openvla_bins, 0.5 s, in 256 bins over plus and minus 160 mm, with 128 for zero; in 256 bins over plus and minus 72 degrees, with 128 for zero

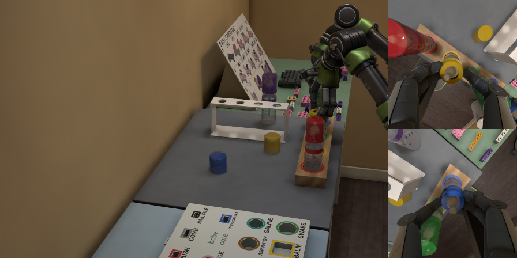R 412 -127 1722, 6 88 46, 92 -23 33, 36, tips 0 -27 145, 12 26 147, -12 26 146. L 358 -52 1554, -11 91 41, -23 -42 88, 37, tips 0 27 145, 12 -27 146, -12 -27 145. Base. Camera 831, -5 -89 -45

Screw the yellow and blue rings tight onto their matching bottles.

128 128 128 128 128 128 43 128 128 128 128 128 128 128 128 128 128 129 128 127 128 128 44 128 128 128 128 128 128 128 128 128 128 128 128
